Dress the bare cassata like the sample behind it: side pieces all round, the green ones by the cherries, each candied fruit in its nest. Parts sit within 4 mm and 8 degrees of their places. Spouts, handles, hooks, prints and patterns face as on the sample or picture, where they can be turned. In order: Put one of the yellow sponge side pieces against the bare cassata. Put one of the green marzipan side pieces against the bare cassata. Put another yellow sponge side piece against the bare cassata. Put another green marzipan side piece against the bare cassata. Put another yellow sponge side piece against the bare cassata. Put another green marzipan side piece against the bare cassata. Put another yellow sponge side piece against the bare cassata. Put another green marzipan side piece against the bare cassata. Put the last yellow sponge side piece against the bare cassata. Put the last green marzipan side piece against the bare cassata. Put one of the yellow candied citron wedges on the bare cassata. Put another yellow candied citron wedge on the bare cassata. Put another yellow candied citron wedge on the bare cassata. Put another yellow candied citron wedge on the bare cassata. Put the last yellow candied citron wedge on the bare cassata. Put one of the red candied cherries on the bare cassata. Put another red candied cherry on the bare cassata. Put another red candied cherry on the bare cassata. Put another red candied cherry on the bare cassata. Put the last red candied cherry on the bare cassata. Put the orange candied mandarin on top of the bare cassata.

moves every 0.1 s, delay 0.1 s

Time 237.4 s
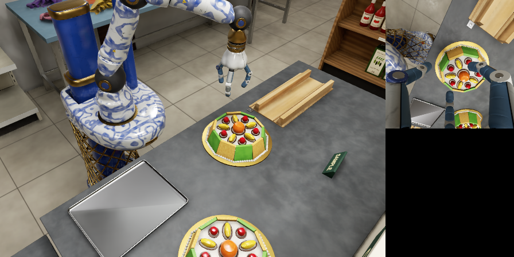C544 R534661472500600500567501426080t500452647i542524647m458524647e455579474

done
